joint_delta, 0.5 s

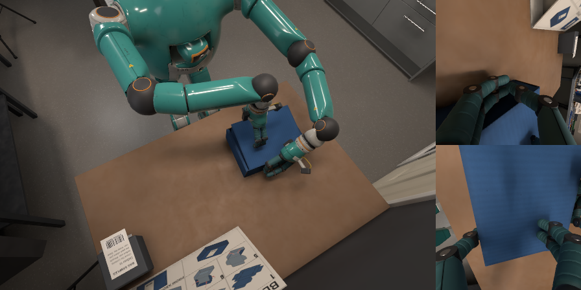R joints 119 29 -77 78 -84 89 -100, 518 53 106, 2 0 -100, 99 -11 2, 90, tips 0 -51 146, 12 56 145, -12 56 145. L joints 93 38 -50 51 -73 73 -77, 663 41 59, 1 -68 -73, -19 -72 67, 0, tips 0 6 142, 12 -7 147, -12 -6 148. Torso joints 399. Base. Camera 780 -229 808, -35 20 -92, 47 89 1

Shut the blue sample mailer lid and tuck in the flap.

R478485513456553524464476t500508499i500489501m500489501 L500502500504499498504500t500479487i500519489m500519489 B500500500
